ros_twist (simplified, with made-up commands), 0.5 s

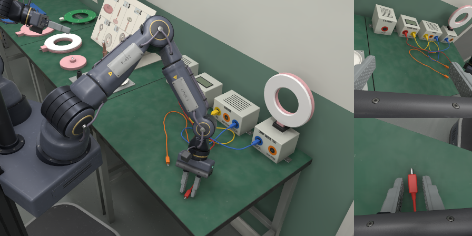R 242 -488 19, -42 -5 -91, -12 99 0, 28. L 372 142 345, 58 -70 -42, -57 -72 40, 110. Base. Camera -419 -875 934, 65 43 -63, 57 -82 2

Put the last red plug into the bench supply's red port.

right_twist: {linear: {x: -0.001, y: 0.001, z: -0.002}, angular: {x: 0.00, y: 0.00, z: 0.00}}
right_gripper: {position: 0.000}
left_twist: {linear: {x: 0.000, y: 0.000, z: 0.000}, angular: {x: 0.00, y: 0.00, z: 0.00}}
left_gripper: {position: 0.110}
cmd_vel: {linear: {x: 0.000, y: 0.000}, angular: {z: 0.000}}
